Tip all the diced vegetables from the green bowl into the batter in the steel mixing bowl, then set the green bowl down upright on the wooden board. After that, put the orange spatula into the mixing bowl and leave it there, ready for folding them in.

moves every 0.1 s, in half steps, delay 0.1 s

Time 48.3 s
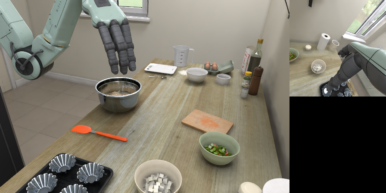C528 R484547386512599496544491411115t519487648i527625649m505626650r484626645e408562419

hold
R500504500
R500516500e500518500
R500534500e502534499
R500546500e498544501
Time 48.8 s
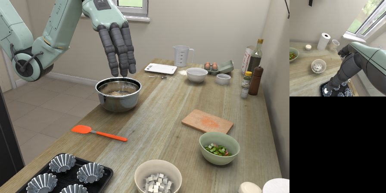C528 R484550386512599496544491411115t519487648i527625649m505626650r484626645e408563419

R500552500e492546500
R500550500e494544500
R500542500e498542501
R500536500e502540499
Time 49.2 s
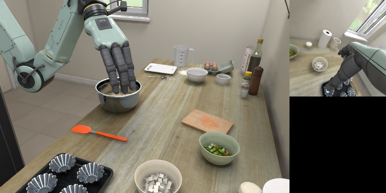C528 R484562386512599496544491411115t519487648i527625649m505626650r484626645e407575419

R500538500e502540499
R500536500e504540499
R500526500e510534499
hold
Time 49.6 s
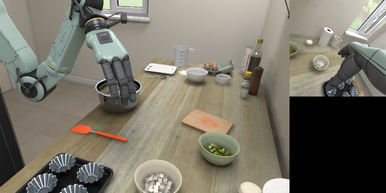C528 R484570386512599496544491411115t519487648i527625649m505626650r484626645e408584419

hold
hold
hold
hold
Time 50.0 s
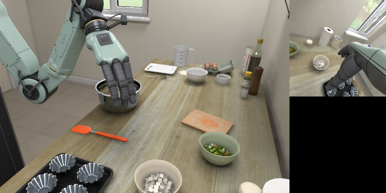C528 R484570386512599496544491411115t519487648i527625649m505626650r484626645e408584419

R505506503499498498500t500502501i500498501m500498500r500498500
R512512505498494499500t500505501i500495501m500494500r500495500
R522520511495490497500t500508501i500492501m500491500r500491500
R533530516494486493500t500510500i500490500m500490500r500490500
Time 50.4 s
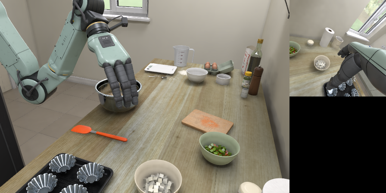C528 R487572387513599495548489413108t520492649i527619650m505620650r484621645e406585420

R546540523491480490500t500511500i500490500m500490500r500489500
R553548525489476489500t500511500i500490500m500489500r500489500
R557552528488474487500t500510500i500490500m500489500r500489500
R560554529490472486500t500511500i500490500m500489500r500489500
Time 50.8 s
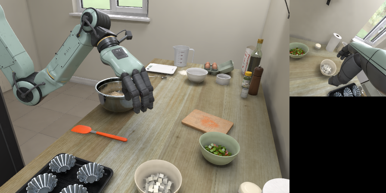C528 R497581391520598491559480422085t520504649i527608650m505608650r484608645e401588422

R560554529490472486500t500511500i500490500m500489500r500489500
R559554527488472487500t500511500i500490500m500489500r500489500
R559554527488472487500t500510500i500489500m500489500r500489500
R559556527489472484500t500508500i500495500m500495500r500495500
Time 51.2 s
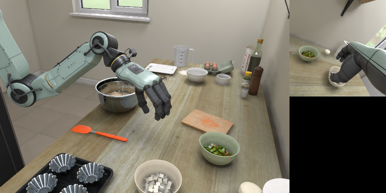C528 R512594398532594487573467441055t520519649i527593650m505593650r484593645e393590423

R559556527489472484500t500502500i500495500m500495500r500496500
R559554527490472486500t500502500m500498500
R560554529488472487500t500502500i500496500
R559554527488474487500t501511498i500493498m500496499
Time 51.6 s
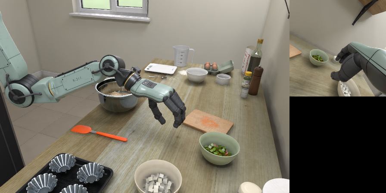C528 R526606404543589487581456461046t520523649i527588650m505589650r484589645e393590423

R559554525490474486500t500501500i500500499m500499500
R556550524490474486500i500502500
R547542520492478488500m500502501
R538534517493482491500m500501500
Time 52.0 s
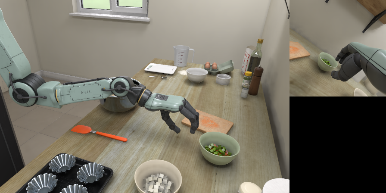C528 R539617410552585489582447479044t520525649i527588650m505587650r484589645e397589423

R528522511496486493500
R516512504498492494500
R506504500
hold
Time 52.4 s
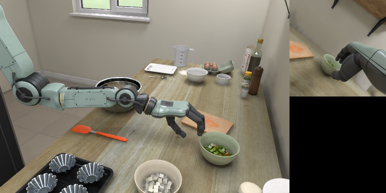C528 R543620411556582491581443486045t520524649i527588650m505588650r484589645e400588422

hold
R506506500t500502500i500499500r500498500
R514516498t500508499i500496500m500498500r500495500
R524528497t500503500i500497500m500497500r500497500
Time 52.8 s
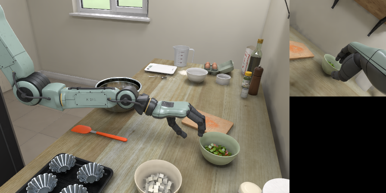C528 R544622411556582491581443486042t520526649i527587650m505588650r484587645e402587422

R530538496t500505500i500497500m500498500r500497500
R532542495t501515497i500491498m500495499r500499500
R528540494t500499500i500499500m500500501
R520528497t500496500m500499500
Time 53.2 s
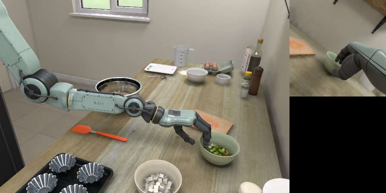C528 R551631410556582491581443486025t520537647i527580649m505583649r484584645e410583421

R512518499
hold
hold
hold
